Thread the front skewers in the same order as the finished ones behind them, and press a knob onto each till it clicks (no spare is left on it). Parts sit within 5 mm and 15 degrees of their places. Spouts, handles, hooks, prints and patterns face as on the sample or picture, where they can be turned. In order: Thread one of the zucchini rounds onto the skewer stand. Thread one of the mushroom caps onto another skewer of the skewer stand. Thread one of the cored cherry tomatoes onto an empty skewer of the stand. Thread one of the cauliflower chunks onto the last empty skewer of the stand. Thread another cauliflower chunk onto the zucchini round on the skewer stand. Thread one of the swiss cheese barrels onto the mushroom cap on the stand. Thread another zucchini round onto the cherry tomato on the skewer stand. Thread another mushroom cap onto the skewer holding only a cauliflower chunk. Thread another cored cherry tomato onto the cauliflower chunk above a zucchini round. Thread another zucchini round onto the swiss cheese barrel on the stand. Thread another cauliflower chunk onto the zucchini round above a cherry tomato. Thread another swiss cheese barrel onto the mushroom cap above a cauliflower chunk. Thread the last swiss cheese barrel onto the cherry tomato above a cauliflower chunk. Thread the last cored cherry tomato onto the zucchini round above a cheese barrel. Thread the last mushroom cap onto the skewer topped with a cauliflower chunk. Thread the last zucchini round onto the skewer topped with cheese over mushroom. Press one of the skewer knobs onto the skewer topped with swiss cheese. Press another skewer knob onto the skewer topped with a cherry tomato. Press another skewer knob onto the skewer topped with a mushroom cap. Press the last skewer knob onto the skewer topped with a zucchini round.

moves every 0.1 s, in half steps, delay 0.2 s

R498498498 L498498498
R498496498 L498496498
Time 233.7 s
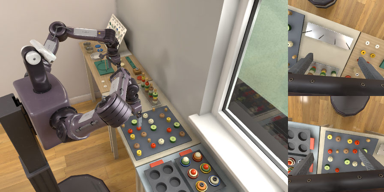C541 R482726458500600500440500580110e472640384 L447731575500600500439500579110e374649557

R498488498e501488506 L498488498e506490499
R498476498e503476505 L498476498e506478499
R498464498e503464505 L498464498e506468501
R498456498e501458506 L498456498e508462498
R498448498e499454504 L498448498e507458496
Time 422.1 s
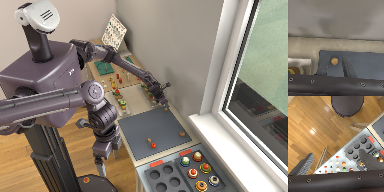C541 R467679364500600500527500596110e402593328 L538780544546587518536500407030e440682551

hold
hold
hold
L498496500
L498496500
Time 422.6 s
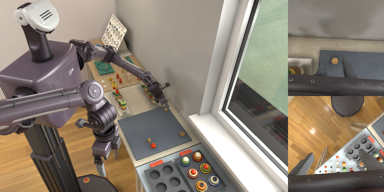C541 R467679364500600500527500596110e402593328 L538780544546587518536500407030e440682551

hold
hold
L495520495
L494540493
L495542495
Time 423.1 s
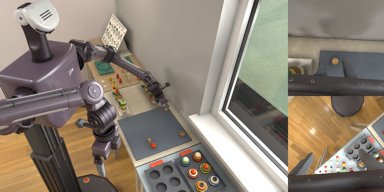C541 R467679364500600500527500596110e402593328 L538780545546587518536500407030e440682551

L498530498502500500470
L498518500
L498510498
L498502498500500498500
hold
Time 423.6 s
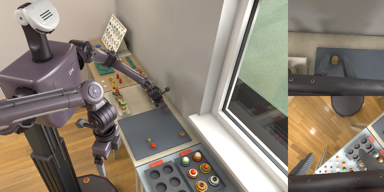C541 R467679364500600500527500596110e402593328 L537790544546587518536501407027e441688547

hold
hold
L488474501
L476448503
L469424509
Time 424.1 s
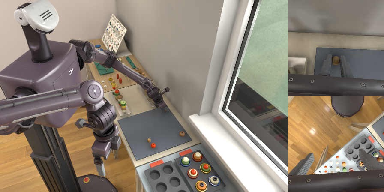C541 R467679364500600500527500596110e402593328 L537790544547586518536500407019e441688547

L461412508e478426548
L455408508
L451414509500498500500
L458436505
L465458501
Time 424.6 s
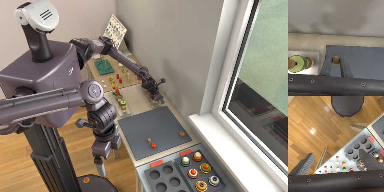C541 R467679364500600500527500596110e402593328 L528770546547586518536500407019e436669559

L469470500e577374479
L469470498e565398472
L460466506
L435466512
L411468515
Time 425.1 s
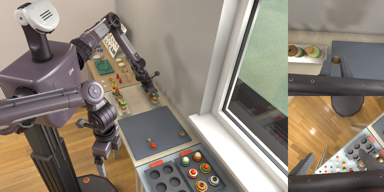C541 R467679364500600500527500596110e402593328 L519758547547586519537500407019e450635559

L399478518500498500500
L397492518
L399504518
L401508517
L399510516500498500500e507514503
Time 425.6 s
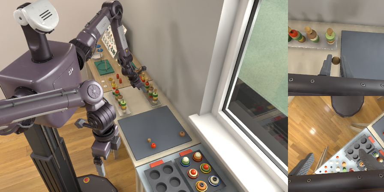C541 R467679364500600500527500596110e402593328 L494752551547586519538500407019e455616552

L397510516
L399510516
L405510514
L421510511
L442506508500498500500
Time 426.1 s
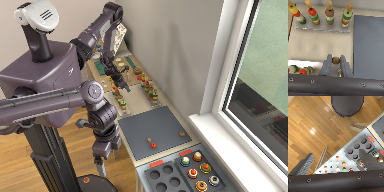C541 R467679364500600500527500596110e402593328 L466755556546587519538500408019e454623555

L470502504
hold
hold
hold
L498510498
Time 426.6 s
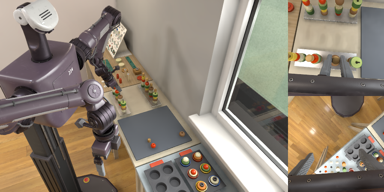C541 R467679364500600500527500596110e402593328 L456757558546587520539500408019e452627557

L498520498
L498520498
L496518499
L498516498
L499516494
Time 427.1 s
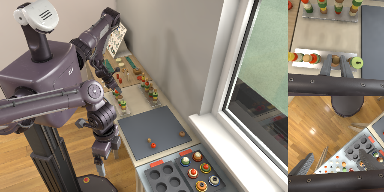C541 R467679364500600500527500596110e402593328 L456761558546587520539500408020e450631559

L499514496
L499514494
L499516494
L499518494
hold
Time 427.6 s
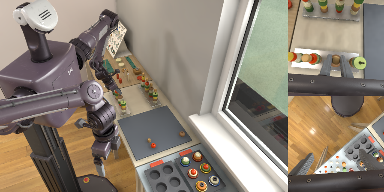C541 R467679364500600500527500596110e402593328 L456763559547586521539501408020e448633560

hold
hold
L501502494
L501496494
L501494494
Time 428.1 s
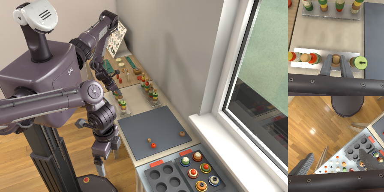C541 R467679364500600500527500596110e402593328 L456764558546586521539501408019e448634560

hold
hold
hold
L497498497500500500500
hold
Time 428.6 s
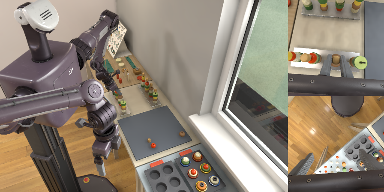C541 R467679364500600500527500596110e402593328 L456764558545587520539501408019e448633560

hold
hold
L498498498500500500500
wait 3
L498498498500500500514
hold
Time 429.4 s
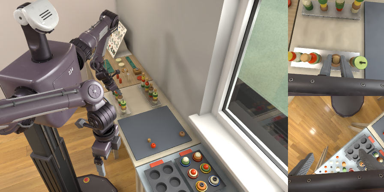C541 R467679364500600500527500596110e402593328 L456764558545587520539501408019e448633560

hold
hold
hold
L500482498500500498500
L499454496498500498500
L503432487498502500500
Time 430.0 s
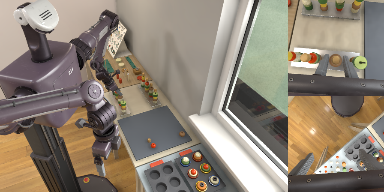C541 R467679364500600500527500596110e402593328 L456764558545587520539501408033e448633560

L511422475500506500500
L525448454500512498497
L538494430500518500500
L548524418500520500500
L548532418500520500500
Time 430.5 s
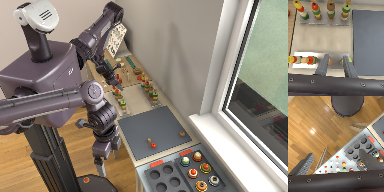C541 R467679363500600500527500596110e402593328 L462750548547587515531500405033e456620553

L548534418500522500500
L547534416500522498500
L547532414500520500500
L547532414500520500500
L547532416500522500500
